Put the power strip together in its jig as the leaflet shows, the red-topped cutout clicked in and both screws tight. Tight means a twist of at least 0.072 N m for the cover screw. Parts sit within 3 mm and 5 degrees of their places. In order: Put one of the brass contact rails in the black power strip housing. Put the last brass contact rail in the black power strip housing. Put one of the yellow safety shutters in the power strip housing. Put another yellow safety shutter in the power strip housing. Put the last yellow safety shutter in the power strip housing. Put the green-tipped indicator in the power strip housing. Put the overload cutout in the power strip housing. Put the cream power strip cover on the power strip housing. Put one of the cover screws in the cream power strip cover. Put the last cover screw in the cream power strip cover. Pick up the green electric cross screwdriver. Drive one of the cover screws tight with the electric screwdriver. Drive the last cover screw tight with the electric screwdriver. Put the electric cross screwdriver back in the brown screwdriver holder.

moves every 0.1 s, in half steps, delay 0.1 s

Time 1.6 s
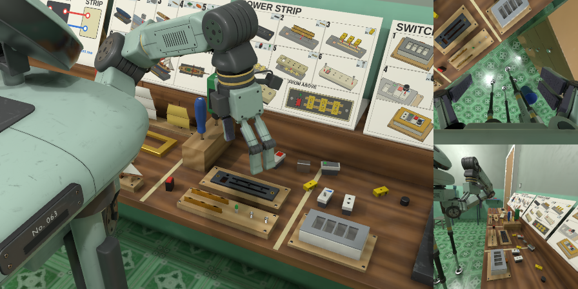C533 R516624438512599496542491410120e451602498

hold
hold
hold
hold
hold
R498504504500494500460
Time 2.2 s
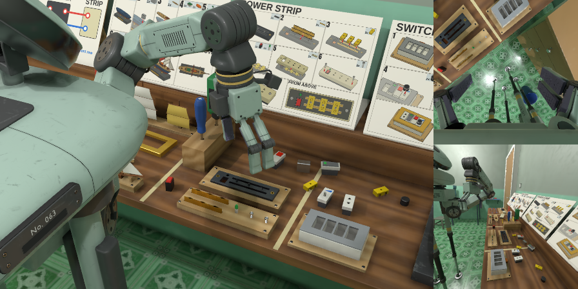C533 R516624438512599496542491410120e450602499

R495510510500486500460
R494518517501478501460
R492524524500472503460
R491526528499466501460
R489528527499464501460
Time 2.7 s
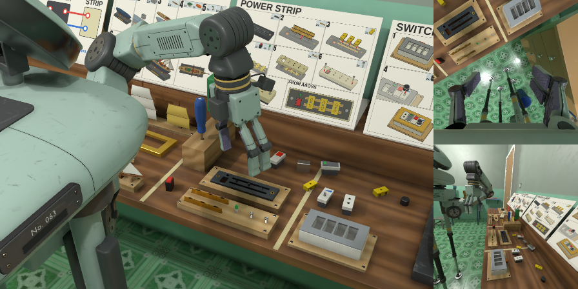C533 R514628443511599498558491419092e446602499

R489528527500464503460
R491528528500464503460
R489528529501464501460e467502500
R488526528501466501460
R489528527499466501467
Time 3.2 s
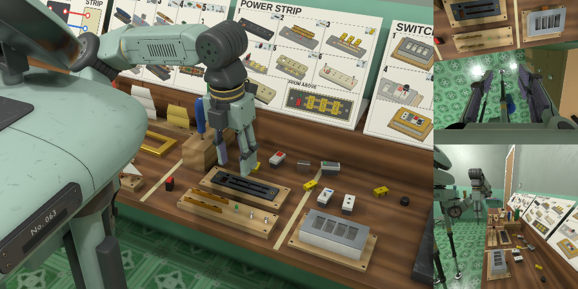C533 R511636450510599502582493443046e435602499

R491528528499464501500
R489528529499464501500
R489528527499464501500
R489528527500464503500
R489526527500464503500e484514504
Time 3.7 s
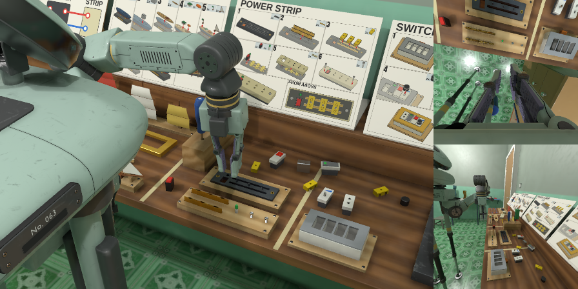C533 R508644458507600503596494474018e426602498

R489528527499464501500e491532514
R491528528499466501500e487524509
R491528528499464501500e480508499
R489528527499464501500
R489528527499464501500
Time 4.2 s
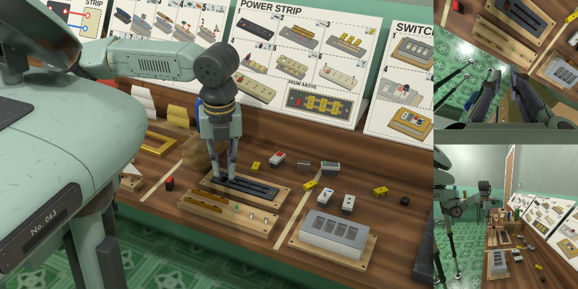C533 R505651465505600504600495508018e422606499

R488528528499464501500
R489528527499464501500
R489526527499466501500e487518504
R491526528499466501500e491536514
R491530528499464501500e487530509
